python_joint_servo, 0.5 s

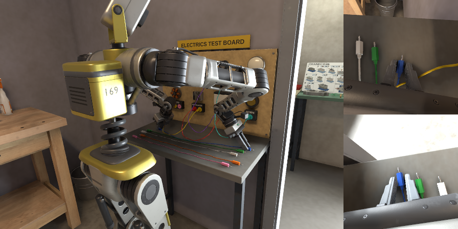R joints 76 32 -113 83 -121 87 -33, 469 -290 16, 5 -57 -82, -100 -9 0, 21. L joints 76 27 -114 91 -123 91 -28, 443 229 16, 14 56 -82, 97 -23 1, 21. Torso joints 475. Base. Camera -417 -600 461, 73 62 -29, 63 -77 -5
right.servo_j([1.332, 0.554, -1.972, 1.440, -2.103, 1.526, -0.574])
right.gripper.move(0.021)
left.servo_j([1.326, 0.465, -1.998, 1.582, -2.151, 1.582, -0.482])
left.gripper.move(0.021)
torso.move(0.475)
base.move(0.000, 0.000, 0.000)

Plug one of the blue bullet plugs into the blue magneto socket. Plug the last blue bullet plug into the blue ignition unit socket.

right.gripper.move(0.000)
left.servo_j([1.324, 0.456, -1.995, 1.579, -2.149, 1.587, -0.477])
left.gripper.move(0.000)
